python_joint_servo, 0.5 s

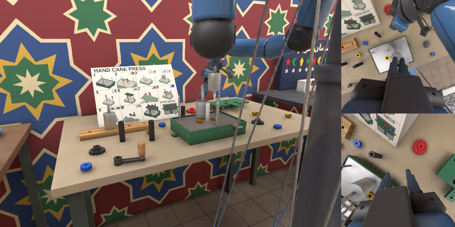R joints -18 7 84 9 -73 -28, 515 -36 132, 24 24 -94, 71 -71 0, 42. L joints -38 -10 131 -3 -101 6, 357 13 290, 30 -17 -94, -51 -86 0, 8. Torso joints 845. Base. Camera -348 511 337, 88 -38 -29, -40 -92 -2
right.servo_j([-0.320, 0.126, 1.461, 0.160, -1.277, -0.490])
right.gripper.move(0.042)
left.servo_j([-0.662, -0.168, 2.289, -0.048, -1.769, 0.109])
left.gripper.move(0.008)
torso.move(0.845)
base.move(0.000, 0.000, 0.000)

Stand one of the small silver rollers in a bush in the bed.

right.servo_j([-0.320, 0.124, 1.464, 0.160, -1.277, -0.490])
left.servo_j([-0.668, -0.222, 2.070, -0.013, -1.493, 0.027])
left.gripper.move(0.000)
